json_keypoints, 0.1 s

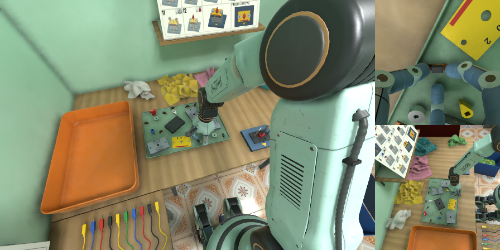R 372 77 22, -6 8 -100, 100 4 -5, 23, tips 0 -19 147, 17 10 147, -17 10 147. Base. Camera 47 197 633, 55 -10 -83, -18 -98 0
{"arm": {"points": [378.3, 67.2, 141.6, 350.1, 76.0, 23.3, 393.3, 77.7, 21.1], "thumb": [0.0, -19.4, 146.6], "index": [17.4, 10.0, 146.9], "middle": [-16.8, 9.8, 146.5]}, "base": [0.0, 0.0, 0.000]}

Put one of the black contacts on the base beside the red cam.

{"arm": {"points": [378.8, 67.6, 141.6, 354.2, 76.6, 23.1, 390.4, 77.9, 21.3], "thumb": [0.0, -14.4, 146.6], "index": [12.4, 7.0, 146.9], "middle": [-12.8, 7.8, 146.5]}, "base": [-0.1, -0.2, 0.000]}
